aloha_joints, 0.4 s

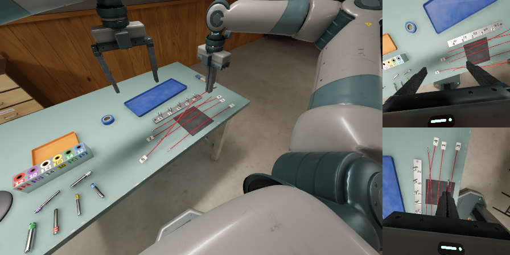R joints 123 60 -113 111 106 -89 128, 538 -368 186, 1 0 -100, -98 -18 0, 3. L joints 112 4 -88 78 110 -98 76, 584 -79 277, 0 0 -100, 0 -100 0, 128. Torso joints 626. Camera 123 -41 527, 56 -32 -76, -49 -87 0
[1.949, 0.072, -1.531, 1.366, 1.928, -1.708, 1.327, 1.00, 2.139, 1.039, -1.975, 1.933, 1.854, -1.560, 2.226, 0.02, 0.626]

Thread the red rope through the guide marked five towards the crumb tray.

[1.950, 0.072, -1.531, 1.365, 1.928, -1.709, 1.327, 1.00, 2.255, 0.905, -1.889, 1.852, 2.028, -1.680, 2.111, 0.00, 0.625]
